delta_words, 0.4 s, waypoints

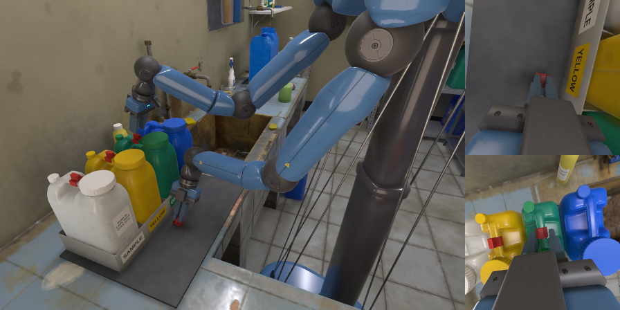R -336 392 812, -38 91 16, 41 1 91, 27. L -196 670 655, -29 90 -33, -92 -17 35, 11. Base. Camera 1039, -1 53 85, 100 1 0

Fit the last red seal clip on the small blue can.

R right 53 up 38 away 56 tipnear 2 ccw 12 tipleft 6 open 40 L right 5 up 69 away 15 tipaway 0 close 11 B500500500
